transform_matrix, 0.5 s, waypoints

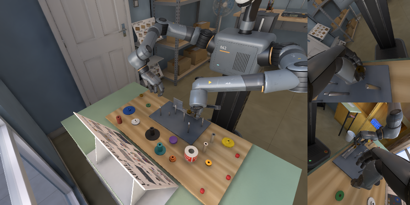R 527 -247 134, 0 0 -100, -15 99 0, 45, tips 17 16 124, 26 78 125, 6 78 124, -13 41 66. L 451 -2 46, 0 0 -100, 84 54 0, 20, tips 17 -28 123, 25 -65 125, 6 -64 124, -13 -40 66. Base. Camera 1032 287 662, -52 -57 -64, -70 71 -6
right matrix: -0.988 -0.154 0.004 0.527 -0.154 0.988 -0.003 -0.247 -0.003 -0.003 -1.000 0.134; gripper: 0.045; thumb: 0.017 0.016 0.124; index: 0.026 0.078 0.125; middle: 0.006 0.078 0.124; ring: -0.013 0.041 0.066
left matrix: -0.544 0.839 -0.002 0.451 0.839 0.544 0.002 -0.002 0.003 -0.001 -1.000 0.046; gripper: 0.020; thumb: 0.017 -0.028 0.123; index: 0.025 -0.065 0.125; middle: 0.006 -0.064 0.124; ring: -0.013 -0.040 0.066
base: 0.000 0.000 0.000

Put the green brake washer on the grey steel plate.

right gripper: 0.046; index: 0.027 0.078 0.125; ring: -0.013 0.040 0.066
left matrix: 0.335 0.942 0.002 0.451 0.942 -0.335 -0.002 -0.003 -0.002 0.003 -1.000 0.045; gripper: 0.003; thumb: 0.019 -0.051 0.115; index: 0.024 -0.052 0.120; middle: 0.006 -0.053 0.120; ring: -0.013 -0.040 0.061
